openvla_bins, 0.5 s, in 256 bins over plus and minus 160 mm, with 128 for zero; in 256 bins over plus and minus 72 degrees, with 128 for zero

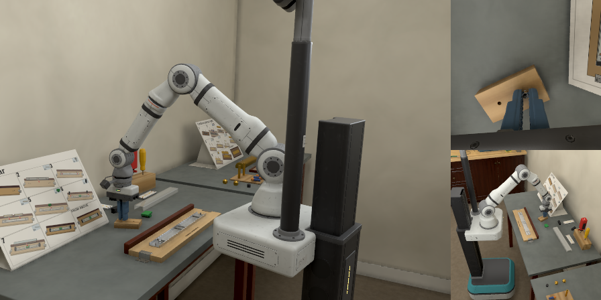R -375 245 1512, -3 98 20, -92 -10 39, 8. Base. Camera 587, 3 -98 -20

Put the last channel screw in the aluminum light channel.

200 90 139 128 128 128 0 128 128 128
